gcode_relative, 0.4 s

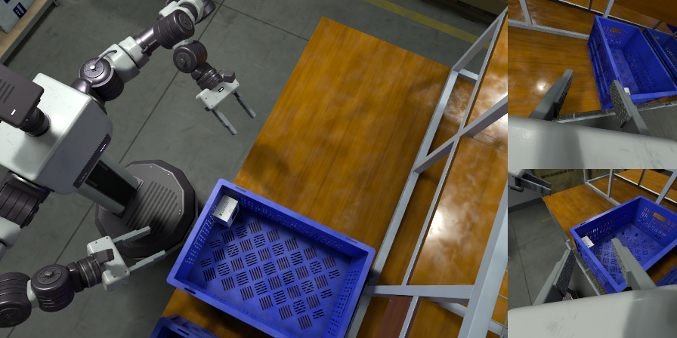R 466 -119 358, 47 75 -46, 88 -43 20, 64. L 503 269 306, 83 -30 -48, -29 -95 9, 64. Camera 726 -102 1264, -14 27 -95, 89 45 0

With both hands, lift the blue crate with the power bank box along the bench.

T1 G91 G1 X16.8 Y-20.5 Z-36.9 A-0.7 B4.4 C9.0 S64.0
T2 G91 G1 X74.1 Y-58.4 Z-14.9 A2.3 B3.1 C5.9 S64.0
